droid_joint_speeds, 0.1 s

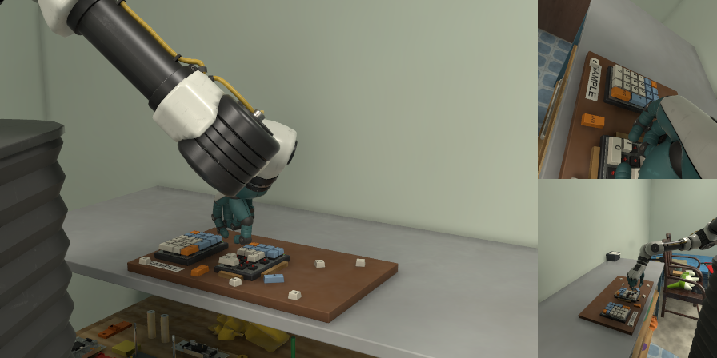R joints -16 48 110 67 -57 -37, 356 -346 84, 0 1 -100, 71 71 0, 14, tips 17 26 106, 17 68 107, 7 43 74, -10 40 66, -22 39 59. Torso joints 447. Base. Camera -835 -624 485, 96 17 -22, 17 -99 -1

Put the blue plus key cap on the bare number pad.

[0.10, -0.06, -0.10, 0.02, -0.08, -0.07, 0.85, 0.000, 0.000, 0.000, 0.000, 0.000, 0.000, 0.000, 0.000, 0.000, 0.000, 0.000, 0.000, 0.000, 0.000, 0.000, 0.000, -0.083, 0.038, -0.23]
